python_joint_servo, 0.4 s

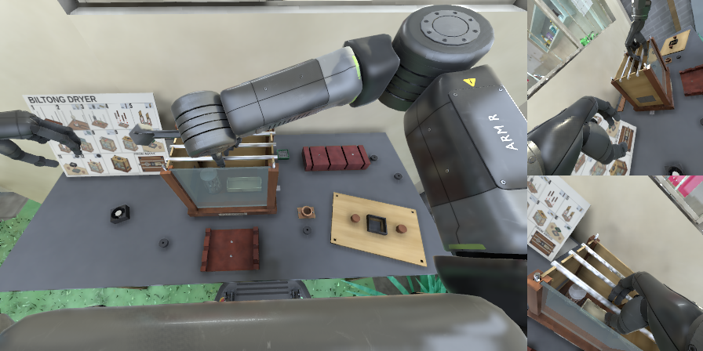R joints 106 4 -96 111 64 -89 106, 389 93 245, 0 0 -100, 100 5 0, 21, tips 15 29 125, 24 65 126, 6 64 126, -10 40 64, -22 40 56. L joints 62 98 -58 96 137 -65 -64, 378 449 279, 12 -17 -98, -56 80 -20, 40, tips 15 -19 124, 24 -74 126, 6 -74 125, -10 -40 66, -22 -39 60. Torso joints 279. Base. Head -2 54. Camera 89 1 616, 55 -2 -84, -3 -100 0
right.servo_j([1.842, 0.064, -1.684, 1.932, 1.115, -1.560, 1.846])
right.gripper.move(0.021)
right.move_thumb(0.015, 0.029, 0.125)
right.move_index(0.024, 0.065, 0.126)
right.move_middle(0.006, 0.064, 0.126)
right.move_ring(-0.010, 0.040, 0.064)
right.move_little(-0.022, 0.040, 0.056)
left.servo_j([1.088, 1.707, -1.007, 1.683, 2.385, -1.143, -1.122])
left.gripper.move(0.040)
left.move_thumb(0.015, -0.019, 0.124)
left.move_index(0.024, -0.074, 0.126)
left.move_middle(0.006, -0.074, 0.125)
left.move_ring(-0.010, -0.040, 0.066)
left.move_little(-0.022, -0.039, 0.060)
torso.move(0.279)
base.move(0.000, 0.000, 0.000)
head.move(-0.034, 0.941)

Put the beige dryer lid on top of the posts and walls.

right.servo_j([1.853, 0.066, -1.669, 1.932, 1.129, -1.569, 1.838])
right.move_middle(0.006, 0.065, 0.126)
right.move_ring(-0.010, 0.040, 0.066)
right.move_little(-0.022, 0.039, 0.059)
left.move_thumb(0.015, -0.020, 0.124)
left.move_little(-0.021, -0.039, 0.060)
head.move(-0.035, 0.941)
